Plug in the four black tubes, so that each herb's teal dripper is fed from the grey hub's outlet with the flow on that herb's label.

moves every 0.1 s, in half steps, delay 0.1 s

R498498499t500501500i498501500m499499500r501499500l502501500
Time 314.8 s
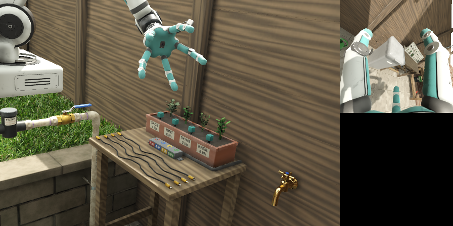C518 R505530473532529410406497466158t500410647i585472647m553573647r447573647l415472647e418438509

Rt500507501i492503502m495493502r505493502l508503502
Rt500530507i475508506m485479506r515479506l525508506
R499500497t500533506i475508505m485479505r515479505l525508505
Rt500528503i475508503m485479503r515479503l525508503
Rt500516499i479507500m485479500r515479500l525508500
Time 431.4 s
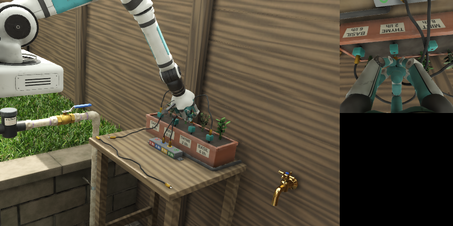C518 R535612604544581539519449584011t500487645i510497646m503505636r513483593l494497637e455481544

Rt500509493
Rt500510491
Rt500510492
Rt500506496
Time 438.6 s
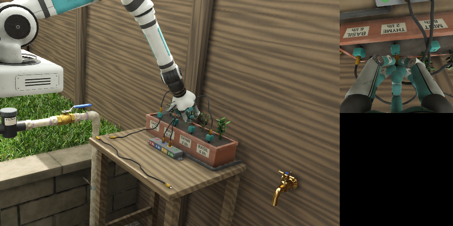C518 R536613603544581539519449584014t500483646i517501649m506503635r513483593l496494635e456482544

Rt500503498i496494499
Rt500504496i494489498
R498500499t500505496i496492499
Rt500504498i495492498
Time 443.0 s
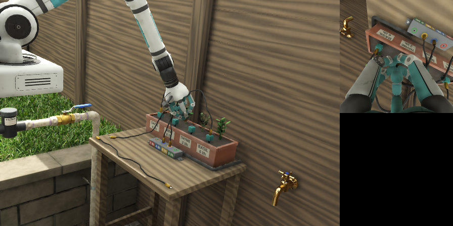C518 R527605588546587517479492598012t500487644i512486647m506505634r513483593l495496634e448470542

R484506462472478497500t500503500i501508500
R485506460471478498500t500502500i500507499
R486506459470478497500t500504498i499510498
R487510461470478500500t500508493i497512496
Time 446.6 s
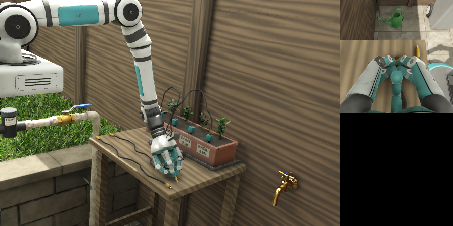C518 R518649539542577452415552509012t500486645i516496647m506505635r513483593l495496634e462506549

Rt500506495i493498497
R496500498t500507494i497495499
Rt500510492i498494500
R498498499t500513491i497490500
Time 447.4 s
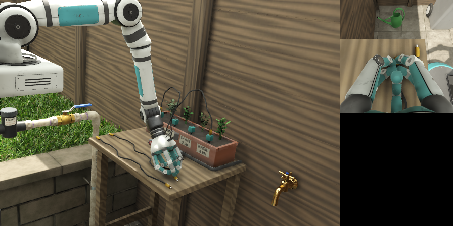C518 R518649539542577452415552509012t500487643i514490647m506505635r513483593l495496634e462506549

Rt500502500i499508499
Rt500501501i500509500
Ri500508500
Rt500505497i499511499
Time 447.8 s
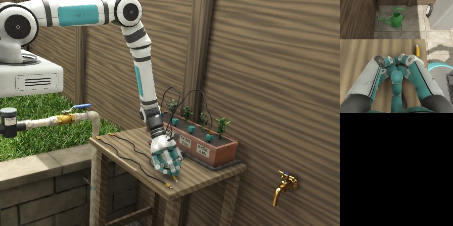C518 R518649539542577452415552509012t500486646i514490647m506505635r513483593l495496634e462506549

Rt500509493i497513497
Rt500508493i495513495
Rt500509492i492508494
Rt500491497i511499500m500503505l498502505
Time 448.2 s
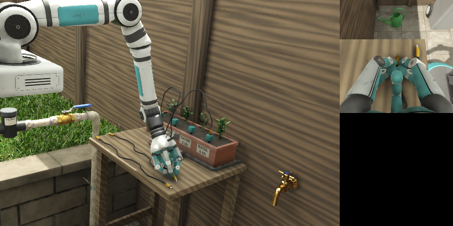C518 R518649539542577452415552509012t500487645i515503647m506505635r513483593l495496634e462506549

Rt500481500i509493500m501505507l492500508
Rt500479503i508491500m502505507l492500508
Rt500485504i509489500m503505506l491499507
Ri512491501m504505505l493498505
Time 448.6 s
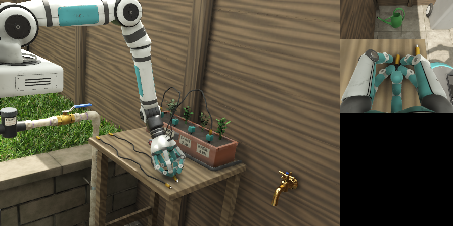C518 R518649539542577452415552509026t500470644i523498646m507510641r513483593l489496641e462506549

hold
Rt500499500
hold
hold
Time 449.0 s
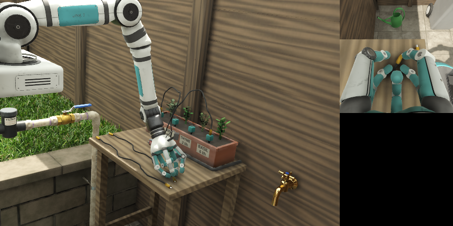C518 R518649539542577452415552509034t500463647i534489647m511515646r513483593l483494646e462506549

hold
R501494498502514501500
R503490499505528503500
R503488499507534504500
R504488497507534504500
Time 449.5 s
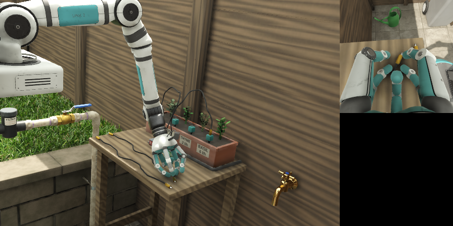C518 R518648539536578449416551518035t500463646i535489647m511515646r513483593l483494646e462506549

R504490497509534505500
R504490497509534505500
R504488497507534504500
R503492499505530503500
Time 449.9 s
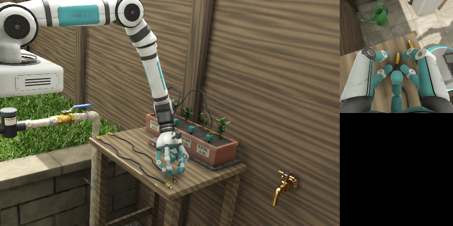C518 R518647539523581447421547539035t500463646i535489647m511515646r513483593l483494646e463506546

R501506498504518502500
R499522497502508501500
R499524497
R500520500
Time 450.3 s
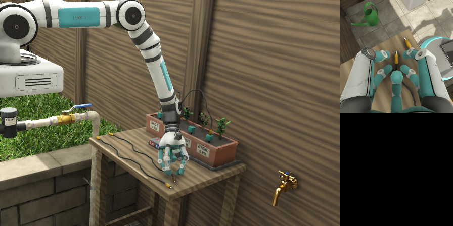C518 R519648538511584446429544554035t500463646i535489647m511515646r513483593l483494646e465509545

R498514499
R498508499
R497508496m498503502l497503502
Rm497505503l496505503
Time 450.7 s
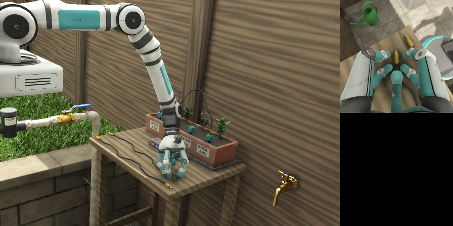C518 R519651539511584446429544554034t500463646i535489647m512513645r513483593l484492645e465512545

Rm495508504l493507504
Rm494511504l491509504
Rm487496499l507510499
R498510495m483485487l519511487
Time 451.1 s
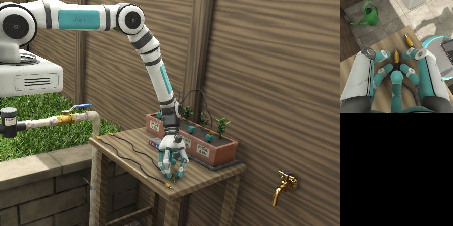C518 R519650539511584446429545554034t500463646i535489647m512512647r513483593l485493647e465512545

Rm485486487
Rm493493492l509505492
Rm492494494
Rm493494495l508505495
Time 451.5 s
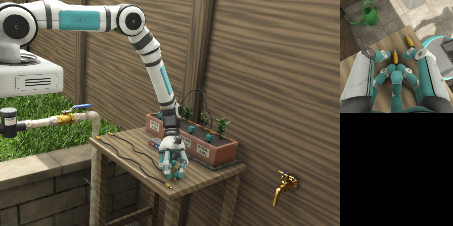C518 R519651539511584446429544554028t500463646i535489647m506506643r513483593l492496643e465512545

Rm494495495l507504495
hold
hold
Rm492494494l508505494
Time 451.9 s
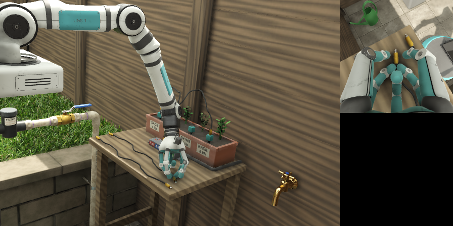C518 R519652539511584446429544554028t500463646i535489647m506506643r513483593l492496643e465512545

Rm490492492l511507492
Rm489491490l513508490
Rm488490489l514508489
Rm487489488l515509488
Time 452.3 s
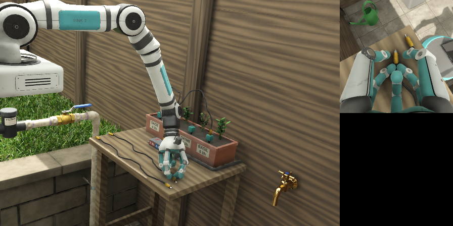C518 R519652539511584446429544554028t500463646i535489647m506505643r513483593l493496643e465512545

Rm486488487
Rm486488486
R498496499
R498488499m485487486
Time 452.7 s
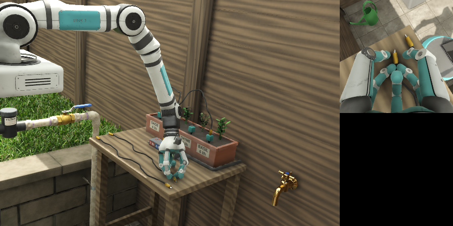C518 R519652538511584446429544554028t500463646i535489647m506505642r513483593l493496642e465512545

R500478500
R501466498
R499458497
R499452497
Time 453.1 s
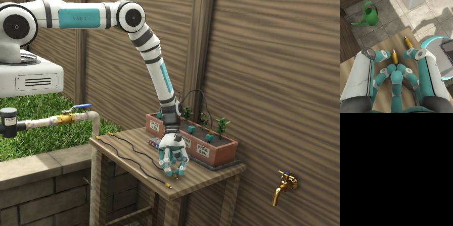C518 R519648539511584446429544554028t500463646i535489647m506505642r513483593l493496642e465509545

R498460499
hold
R498494499
hold
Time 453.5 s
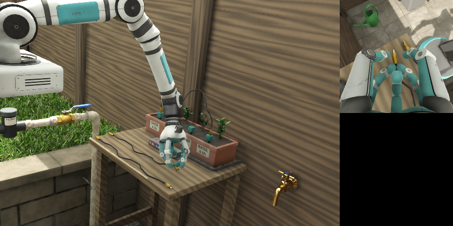C518 R519640539511584446429544554028t500463646i535489647m506505642r513483593l493496642e464502544

hold
hold
Rt500510500i490503500m492492494l511506494
Rt500518502i490503502m487485485l518508485
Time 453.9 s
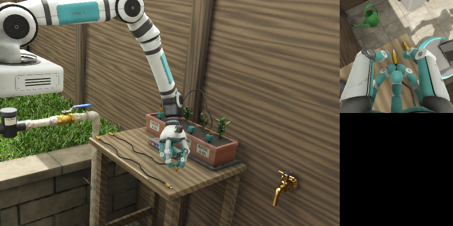C518 R519640539511584446429544554027t500464646i535489647m506505642r513483593l493496643e464502544

Rt500518501i490503502
Rt500514499i489503500l518509485
Rt500510498i487504498m485486485l518510485
Rt500513496
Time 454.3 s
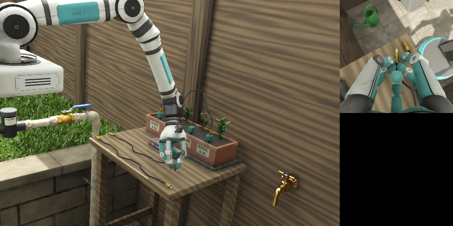C518 R519640539511584446429544554016t500481648i524492649m508504642r513483593l495494642e464502544

Rt500515494i491503498
Rt500516491i488503495
Rt500516489i484502493
Rt500515488i481500490m486485485
